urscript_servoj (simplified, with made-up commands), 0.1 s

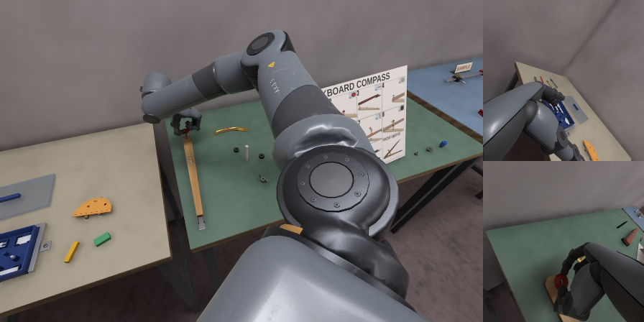R joints 77 69 -100 79 79 -76 131, 620 -468 45, 6 17 -98, -17 -97 -18, 9, tips 17 28 108, 25 63 109, 6 44 69, -13 41 61. L joints -29 25 9 143 -136 40 -110, 448 152 197, 53 -80 -29, -82 -57 7, 96, tips 17 13 122, 29 -106 123, 6 -107 125, -18 -107 121. Torso joints 619. Base. Head -55 47. Camera 96 -65 573, 39 -56 -73, -82 -57 0
right: servoj([1.3455, 1.2005, -1.7497, 1.3790, 1.3727, -1.3272, 2.2857])
right: rq_move(231)
right: set_thumb([0.017, 0.028, 0.108])
right: set_index([0.025, 0.063, 0.109])
right: set_middle([0.006, 0.044, 0.069])
right: set_ring([-0.013, 0.041, 0.061])
left: servoj([-0.5050, 0.4387, 0.1489, 2.4896, -2.3674, 0.6908, -1.9286])
left: rq_move(0)
left: set_thumb([0.017, 0.013, 0.122])
left: set_index([0.029, -0.106, 0.123])
left: set_middle([0.006, -0.107, 0.125])
left: set_ring([-0.018, -0.107, 0.121])
set_torso([0.619])
set_base([0.000, 0.000, 0.0000])
set_head([-0.9593, 0.8225])

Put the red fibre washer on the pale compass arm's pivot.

right: servoj([1.3359, 1.1941, -1.7506, 1.3723, 1.3686, -1.3184, 2.2882])
right: rq_move(241)
right: set_thumb([0.018, 0.029, 0.107])
right: set_index([0.025, 0.060, 0.108])
right: set_middle([0.006, 0.044, 0.068])
right: set_ring([-0.013, 0.041, 0.062])
